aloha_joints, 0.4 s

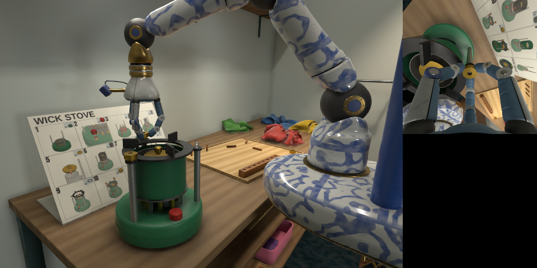R joints -32 32 5 83 -3 64 100, 483 302 224, 0 1 -100, 46 -89 0, 22, tips 0 -19 146, 16 9 145, -16 10 145. Torso joints 576. Base. Camera -51 717 394, 60 -76 -25, -78 -63 1
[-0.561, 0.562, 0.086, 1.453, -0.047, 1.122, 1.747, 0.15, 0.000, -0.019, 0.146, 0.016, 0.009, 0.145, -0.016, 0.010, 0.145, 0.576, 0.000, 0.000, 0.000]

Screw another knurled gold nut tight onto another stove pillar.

[-0.677, 0.566, -0.086, 1.445, 0.055, 1.131, 2.597, 0.05, 0.000, -0.012, 0.143, 0.007, 0.004, 0.141, -0.007, 0.003, 0.141, 0.575, 0.000, 0.000, 0.000]
